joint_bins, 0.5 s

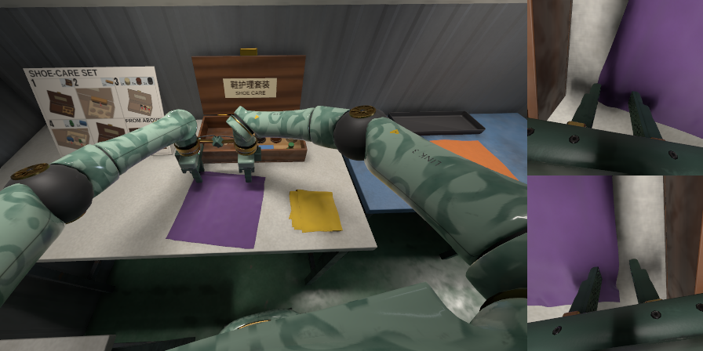R joints 85 5 -104 53 -115 84 -55, 569 -52 818, -1 0 -100, 99 -17 -1, 38. L joints 79 9 -88 46 104 -92 -35, 603 114 818, 0 1 -100, -99 17 0, 38. Torso joints 319. Base. Head -12 52. Camera 147 -16 1348, 60 -13 -79, -21 -98 0

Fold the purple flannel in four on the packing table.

146 139 137 157 120 144 172 89 146 153 126 191 146 102 207 89 128 128 128 128 128 128
